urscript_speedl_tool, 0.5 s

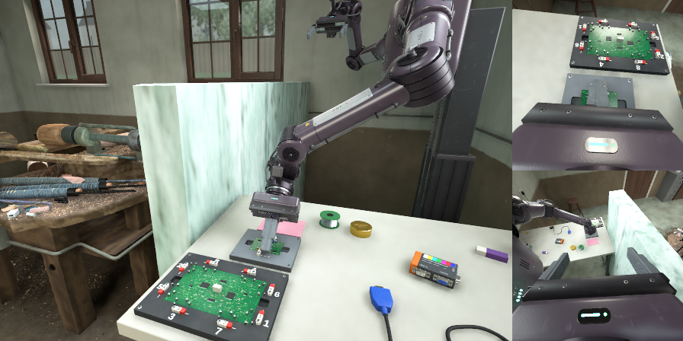R 258 -165 1118, -42 49 -76, -88 -2 48, 110. L 21 346 508, -25 64 -72, -94 0 33, 0. Camera 375, 0 32 95, 100 0 0

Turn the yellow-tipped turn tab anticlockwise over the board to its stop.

speedl(in_tool([0.001, 0.000, 0.001, 0.00, 0.00, 0.00]), a=5) # right
rq_move(0) # right
speedl(in_tool([0.030, -0.004, -0.054, 0.00, -0.02, 0.00]), a=5) # left
rq_move(162) # left
